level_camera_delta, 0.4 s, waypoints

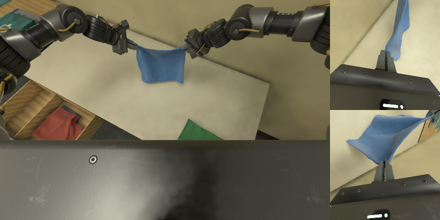R 98 513 560, -48 74 46, -77 -61 18, 4. L -149 512 573, 54 74 40, 7 43 -90, 4. Base. Head 0 66. Camera 995, 0 91 41, 100 0 0

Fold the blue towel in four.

R502503500506490494503 L502503500500501500502 B500500500 E501500
